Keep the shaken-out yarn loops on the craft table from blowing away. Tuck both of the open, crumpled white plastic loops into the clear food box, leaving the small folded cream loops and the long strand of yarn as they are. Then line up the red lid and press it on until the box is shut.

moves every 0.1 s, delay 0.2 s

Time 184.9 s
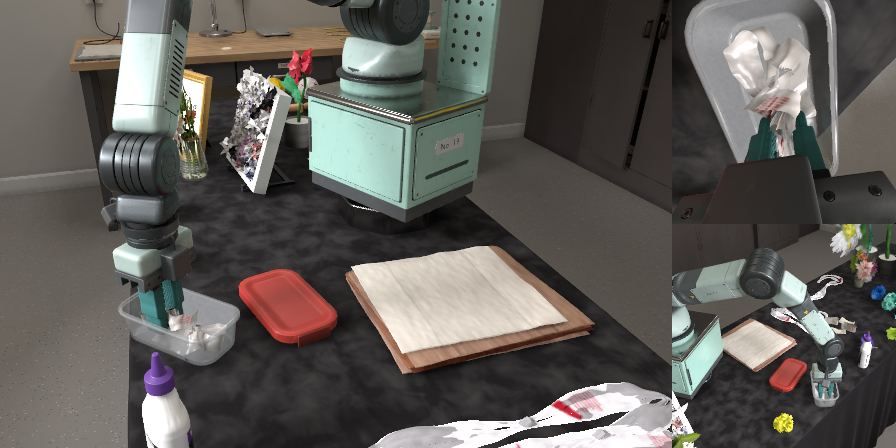C527 R444623415501600500452500412026e458499462

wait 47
R500488500
R500475500
R503460501500501501500
R510455505500503500500
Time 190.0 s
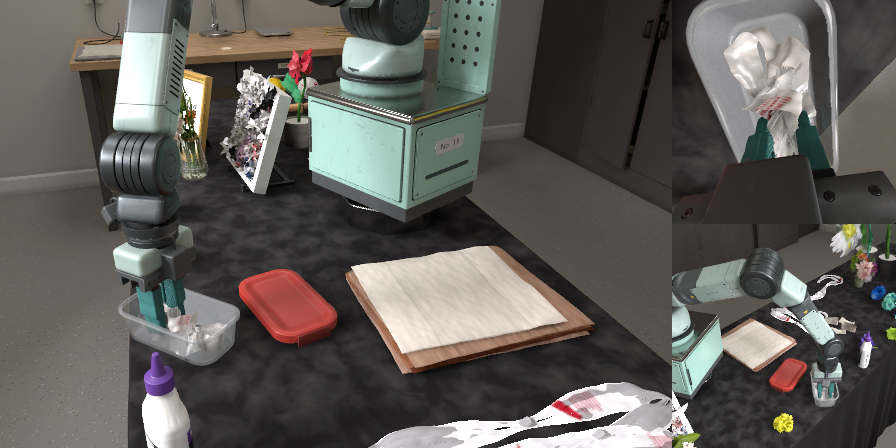C527 R445622415501600500452500412026e458498463

R526464511500508500500
R542482518500513500500
R553496522501515500500
R554502523501516499500
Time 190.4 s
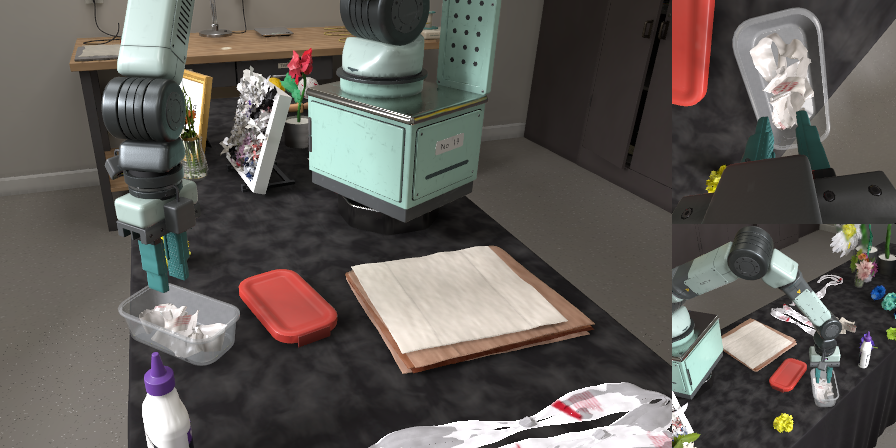C527 R449606417500600499447500415026e463484467

R555505523500516499500
R553507523500516500500
R552513522500516500500
R545518519500515500500
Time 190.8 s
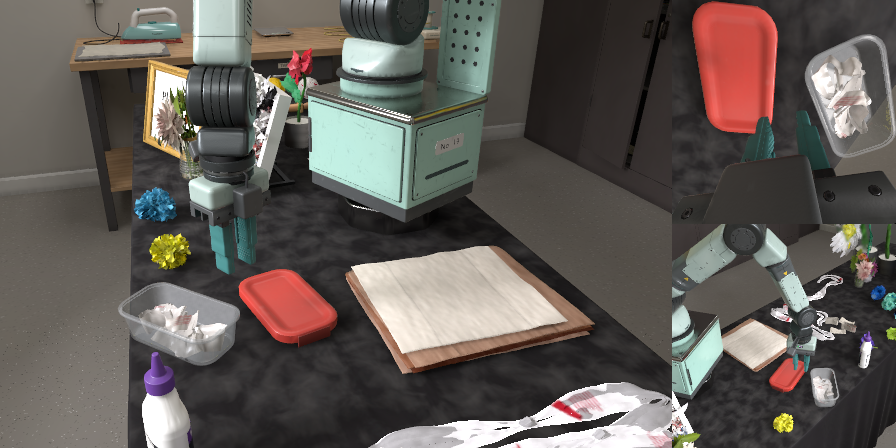C527 R471606426500600500430500429026e477474463

R535518515501512500500
R523515510501508500500
R511508505500504500500
hold
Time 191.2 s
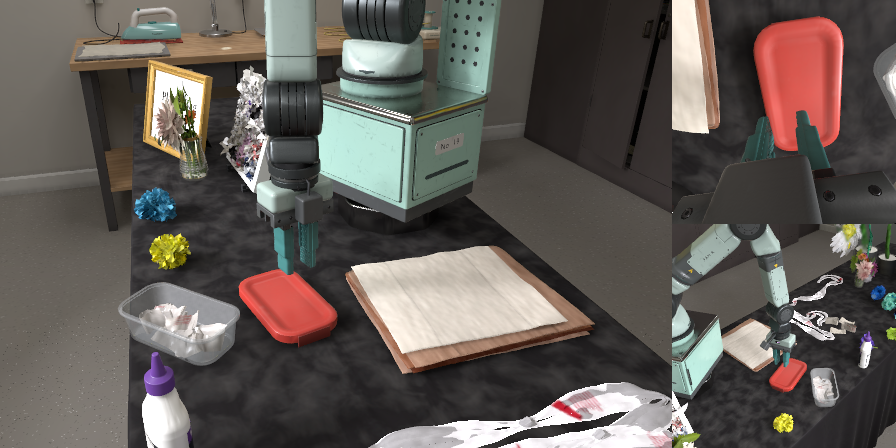C527 R490612434500600500417500445026e493474454

hold
R500500499
hold
hold
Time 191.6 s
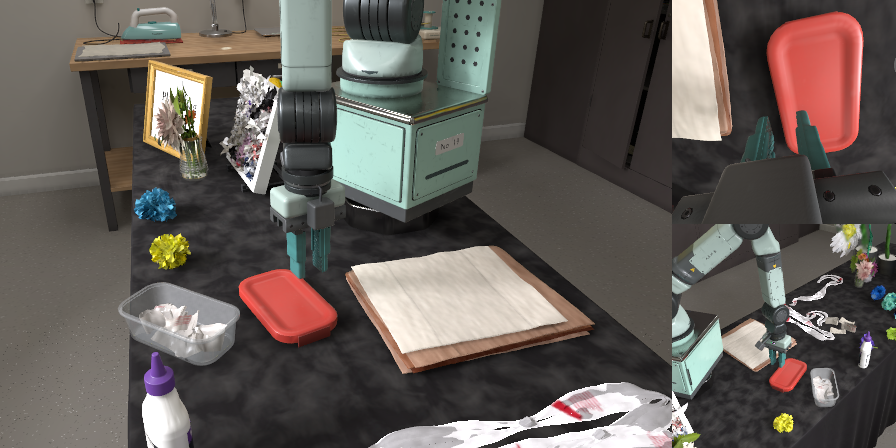C527 R493614435500600500415500448026e496475451

R501508498
R503515497
R503516497
R501513498
R500511499
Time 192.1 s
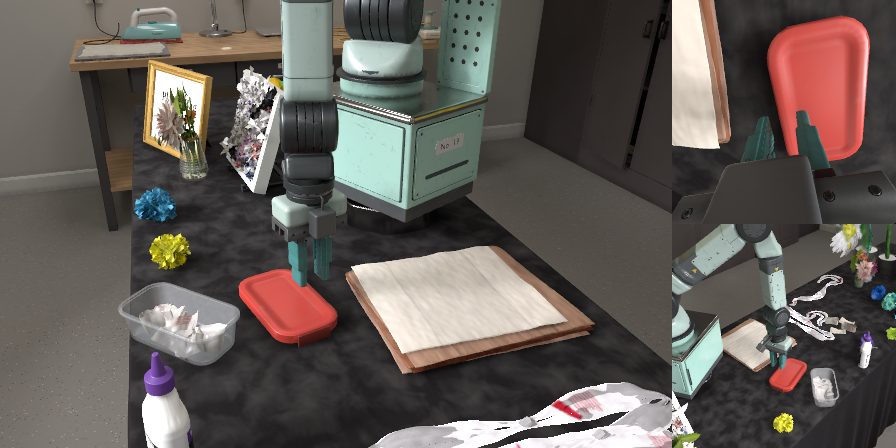C527 R494618434500600500415500448026e497478449

R500509499
R500505499
R500502500
hold
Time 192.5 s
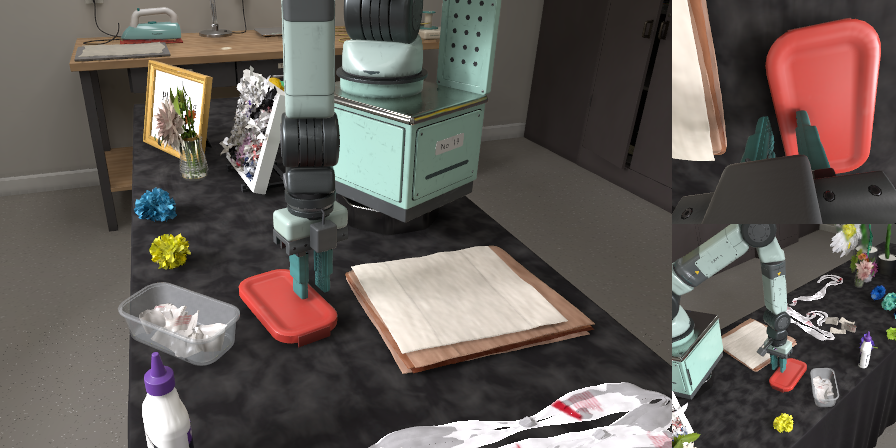C527 R494622434500600500415500448026e497482446

R500500501500500499474
hold
R500500500500500500500
hold
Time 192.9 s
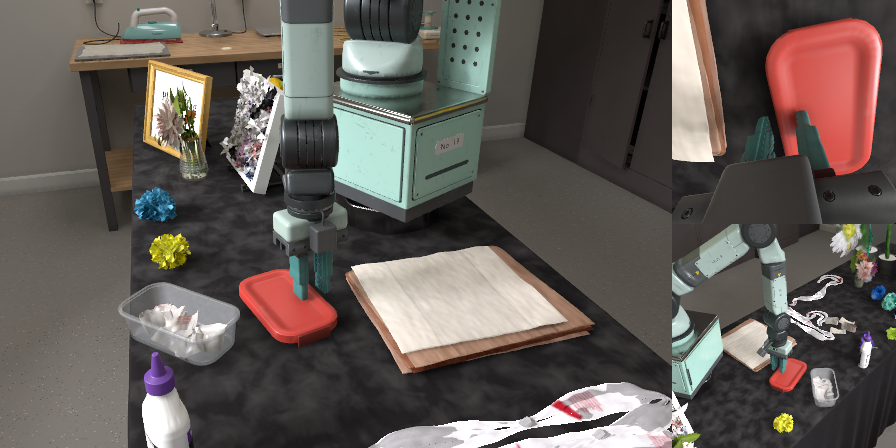C527 R494622434500600500415500448025e497483445

hold
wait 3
R499489500500499500500
R498477499500497500500
R492465497499492499500
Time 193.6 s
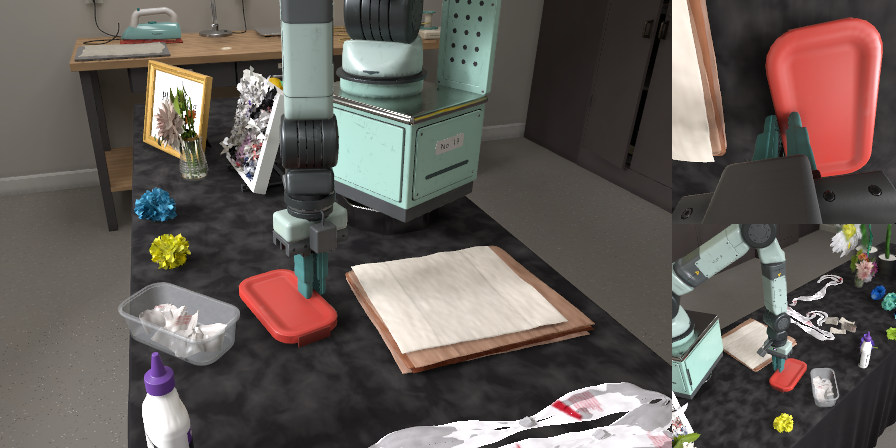C527 R494622434500600500415500448011e496483445

R485460495499487498500
R470466491498484498500
R457478486498483498500
R450491484498484498500
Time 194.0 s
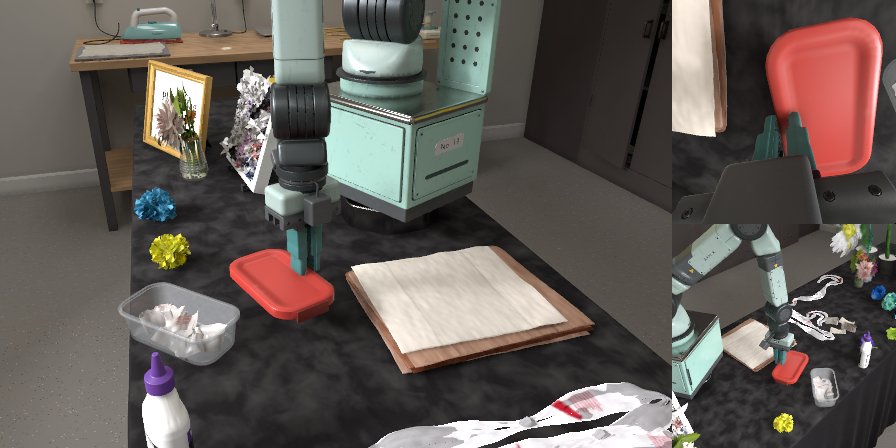C527 R491610433501600499421500439011e491473456

R447498483498484498500
R450502484498485498500
R453504486498486499500
R463506489499489499500
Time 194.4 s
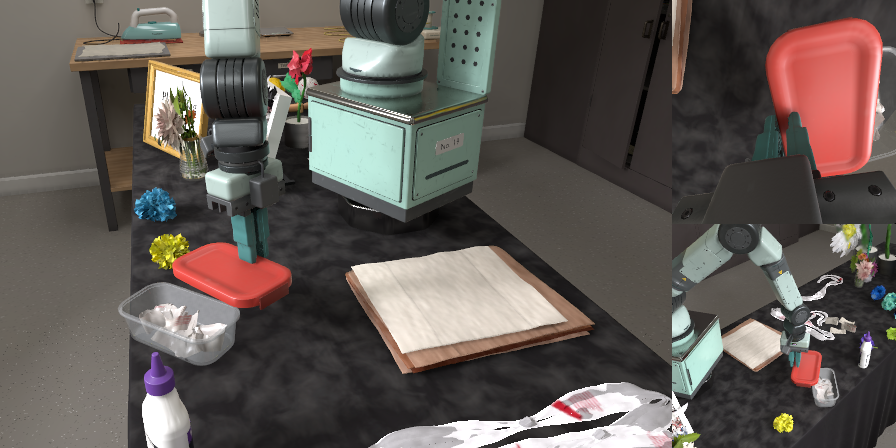C527 R472604427505600497437501422011e471474469

R475507492499492500500
R488504495499496500500
hold
R500500500
